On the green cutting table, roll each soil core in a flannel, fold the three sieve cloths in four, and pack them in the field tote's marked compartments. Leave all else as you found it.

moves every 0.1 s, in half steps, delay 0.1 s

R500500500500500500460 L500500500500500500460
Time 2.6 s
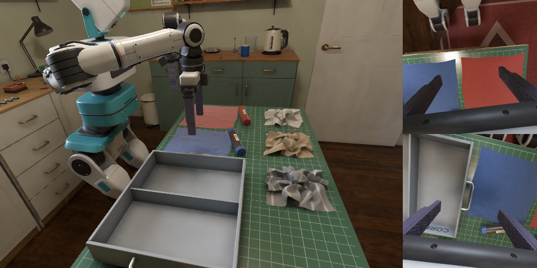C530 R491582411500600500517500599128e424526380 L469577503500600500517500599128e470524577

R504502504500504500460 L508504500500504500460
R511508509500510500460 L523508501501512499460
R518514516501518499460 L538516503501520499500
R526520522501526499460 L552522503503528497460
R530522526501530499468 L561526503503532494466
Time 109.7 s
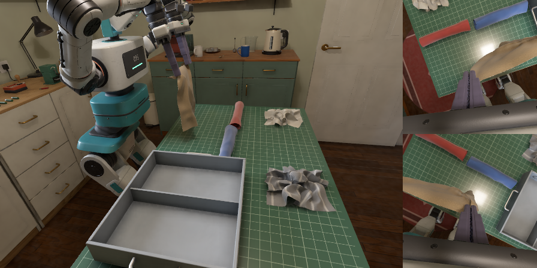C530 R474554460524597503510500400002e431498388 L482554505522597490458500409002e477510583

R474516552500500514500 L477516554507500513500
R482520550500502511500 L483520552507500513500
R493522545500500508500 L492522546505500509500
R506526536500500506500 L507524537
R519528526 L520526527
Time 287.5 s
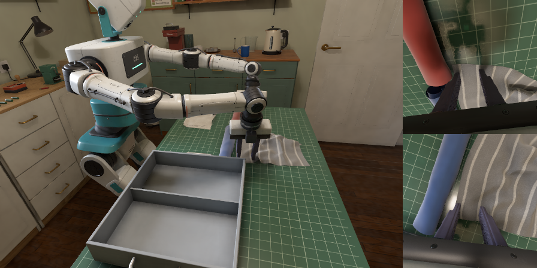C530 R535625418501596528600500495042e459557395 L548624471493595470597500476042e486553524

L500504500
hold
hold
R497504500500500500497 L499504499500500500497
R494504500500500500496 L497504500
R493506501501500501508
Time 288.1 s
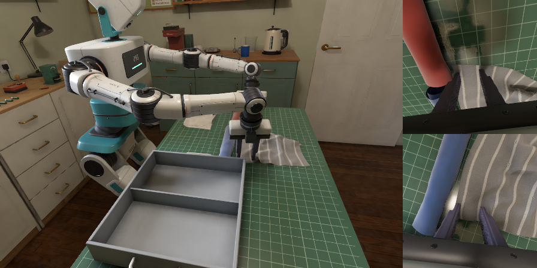C530 R534625418502596527600500495042e459558394 L548625471493595470597500477042e486553526

L496504501500500500497
R494504500500500500497
L496504501500500503497
R494506500
R494506500 L494504500500500500497
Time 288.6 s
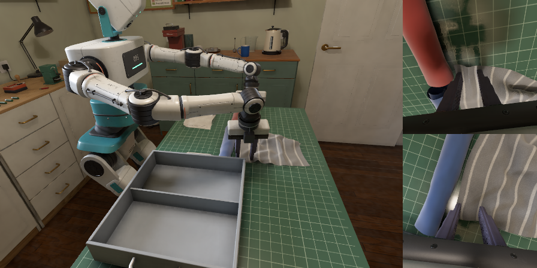C530 R533625419502596528600499495040e457558393 L547625471493595470597500477033e488553530

R494506500501500501497
L496504501500500500497
R494506500499500501497 L496504501
R494506500499500501500 L496504501501500501497
R494504500500500500497 L496504501
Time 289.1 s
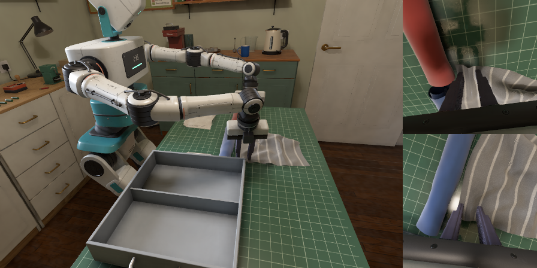C530 R533625419502596528600500495029e457558392 L546625472493595470597499477027e489553534

R494504500501500501500 L496504501500500500497
R494506500501500501497 L493504501
L493504501501500501497
R494506500499500501497
L497504500500500500497
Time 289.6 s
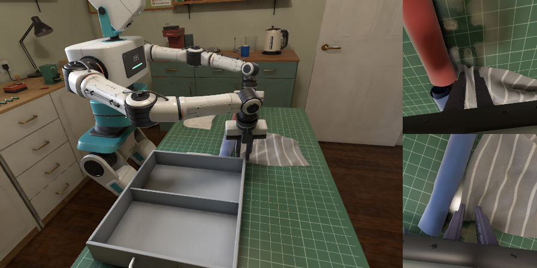C530 R532625419502596528600500495023e456558391 L545625472493595470597500477018e490553537

R494504500500500500497 L496504501
R494504500 L496504501499500501497
R494504500501500501497 L494504500
L494504500501502501497
R496506501500500503497 L496504501
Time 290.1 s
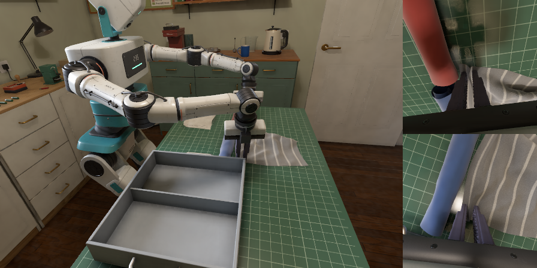C530 R530625419502596528600499496014e455558390 L545625472493595469597500477012e490553539

L496504501500500500497
R496504501500500500497
hold
R497506500500500500497
hold
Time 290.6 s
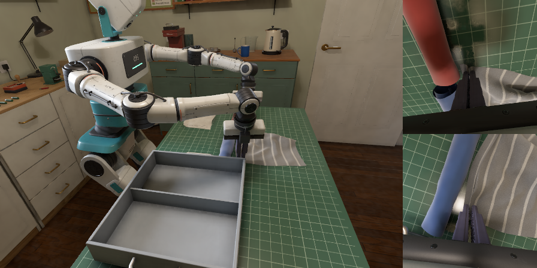C530 R530625419502596528600499496006e455558389 L544625472493595470597499477002e491553540

hold
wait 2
R497506500500502503505 L497504500501500501497
hold
hold
L500504500500500500505
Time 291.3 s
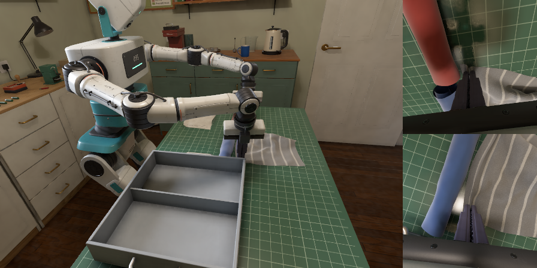C530 R530625419502596528600500495002e455558389 L544625472493595470597500477002e490553540

hold
hold
hold
hold
hold
R497494500500502500500 L499492501
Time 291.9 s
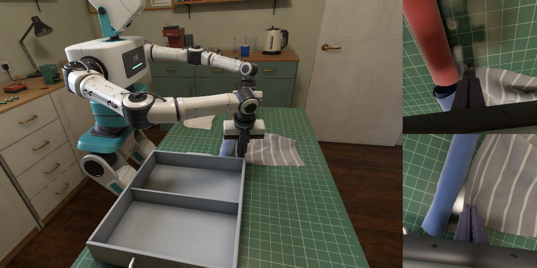C530 R530625419502596528600500495002e455558389 L544625472493595470597500477002e490553540

R497482500499504501500 L497480503501500501500
R499466501499508501500 L497464506
R496456504499512501500 L497454508501502499500
R497448506497512500500 L498450510
R498444507500508500500 L497446508503502500500
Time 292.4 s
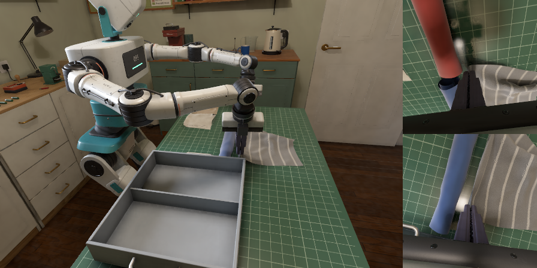C530 R529618419503596526599500489002e454556387 L543618473493595471597500476002e491549543

R497440508500504500500 L497442511
R495438510 L495436513
R495436513 L495436513
R495434513 L495436513
R494432511 L494432511
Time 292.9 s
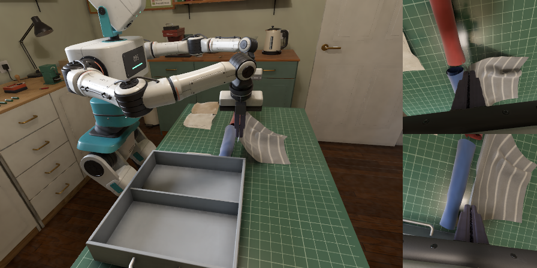C530 R528599422504597526599500485002e454548386 L542599477493596472597500476002e492541546

R494428511 L493428513
R494424511 L493424513e494458505
R494422511 L493422513e493454501
R491422511 L491422511
R488424508 L488422508
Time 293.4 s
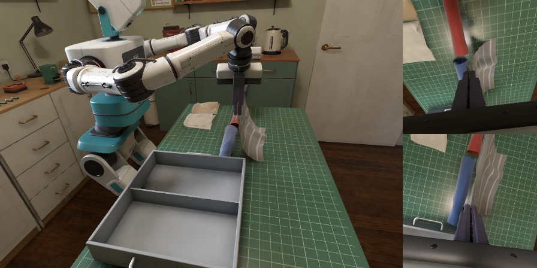C530 R526578425504597526599500485002e455539389 L540578480493596472597500476002e490531548

R484424504 L486422505
R480424502e491452505 L480424502
R469428499e482446495 L469430499
R456436497e471450484 L458438499
R439454497e456464465 L438456498
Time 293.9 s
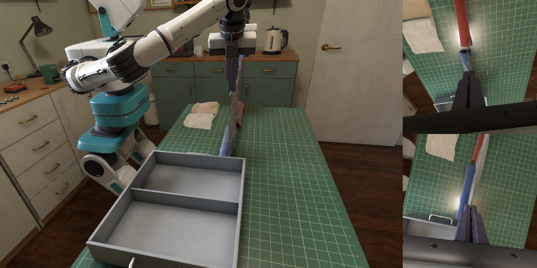C530 R521560426504597525599500485002e453526390 L535559481493596472597500476002e488520547

R422474496e442478450 L422474499
R414488499e441494446 L412488500e495488559
R411496499 L411494502e494490552
R411502502 L414502502e494496544
R412506503 L415506503e495500538
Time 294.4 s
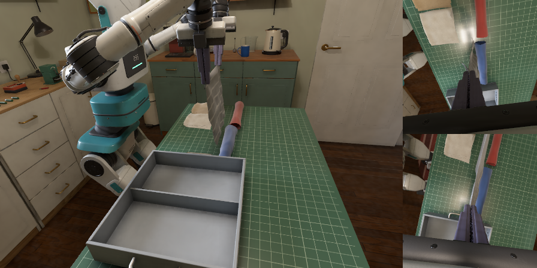C530 R498552426505597525599499485002e438522377 L512552480494596472597499476002e486516561

R416508505 L416508505500500503500e495500535
R419512505 L418512506e495500532
R421514506 L420516509e495500530
R422516508 L420516509e494500525
R422516508 L422516508e494498520
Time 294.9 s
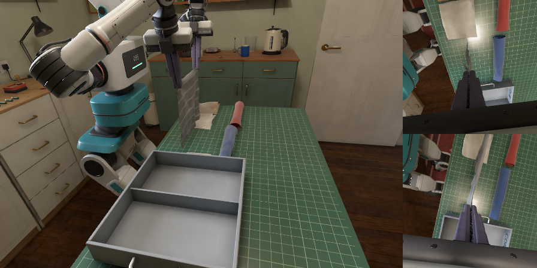C530 R477555427505597526599499485002e423526367 L491555482494596472597499476002e484515571

R422516508 L422518508e494496517
R422516508 L420516509
R425514508 L423516509
R439512505 L438514507
R456510503 L457510504
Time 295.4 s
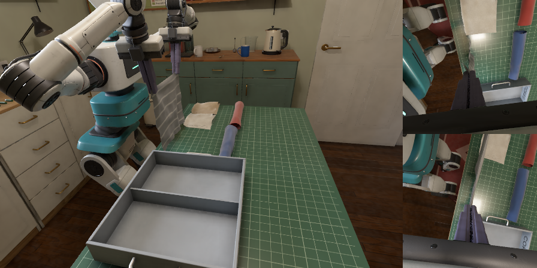C530 R454560429505597526599499485002e410530362 L468559484494596471597499476002e482514575

R477506502 L477504502
hold
hold
hold
hold
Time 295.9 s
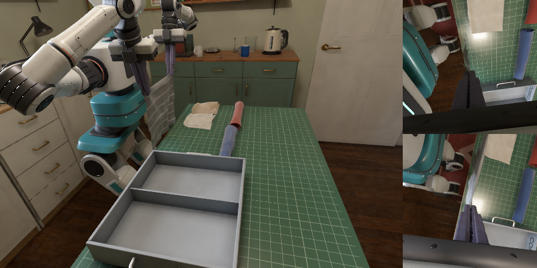C530 R450561430504597526599500485002e406532361 L464560484493596472597500476002e482514575

hold
hold
hold
hold
hold
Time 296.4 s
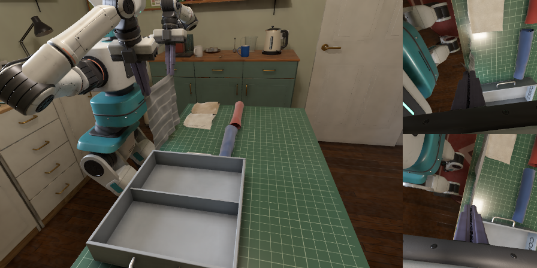C530 R450561430504597526599500485002e406532361 L464560484493596472597500476002e482514575

hold
hold
hold
hold
hold
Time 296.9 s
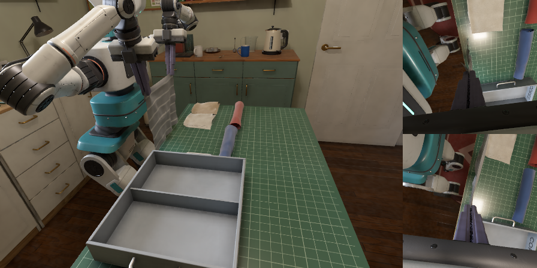C530 R450561430504597526599500485002e406532361 L464560484493596472597500476002e482514575

hold
hold
hold
hold
hold
